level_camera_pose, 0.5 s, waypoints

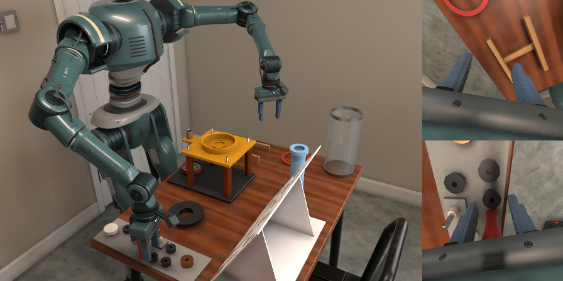R -193 770 805, 0 100 0, -29 0 -96, 44. L 205 653 1395, 0 100 0, -97 0 -26, 58. Base. Camera 818, -2 47 88, 100 4 0
R452693451500600500471500404044 L551663599500600500403500474058 B500500500

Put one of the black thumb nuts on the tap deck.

R452693451500600500472500404044 L553667601500600500404501471058
